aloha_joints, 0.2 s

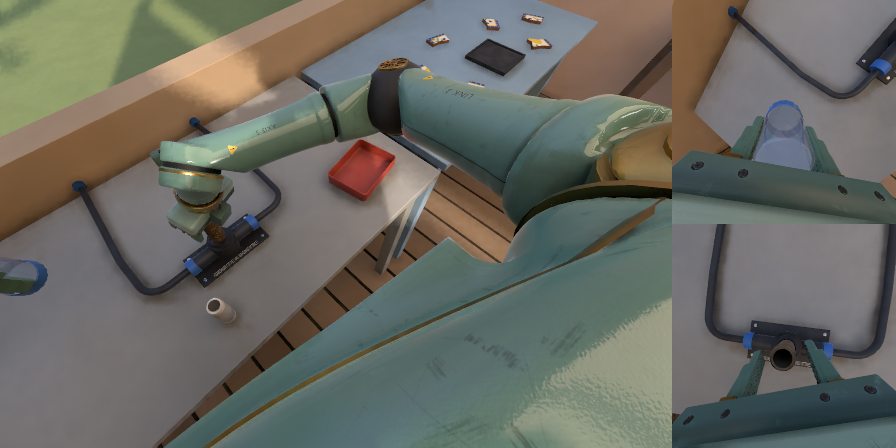R joints 74 17 -91 93 -151 85 27, 495 -3 880, 29 16 -94, 48 -87 0, 57. L joints 76 54 -77 107 -148 95 146, 525 277 965, 33 3 -94, -80 -53 -30, 54. Torso joints 354. Base. Camera 115 -39 1373, 40 -29 -87, -59 -81 0
[1.320, 0.945, -1.337, 1.869, -2.576, 1.665, 2.555, 0.50, 1.299, 0.305, -1.588, 1.623, -2.629, 1.475, 0.466, 0.52, 0.354, 0.000, 0.000, 0.000]

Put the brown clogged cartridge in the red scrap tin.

[1.319, 0.945, -1.337, 1.869, -2.576, 1.665, 2.555, 0.41, 1.269, 0.284, -1.598, 1.564, -2.636, 1.425, 0.466, 0.52, 0.354, 0.000, 0.000, 0.000]
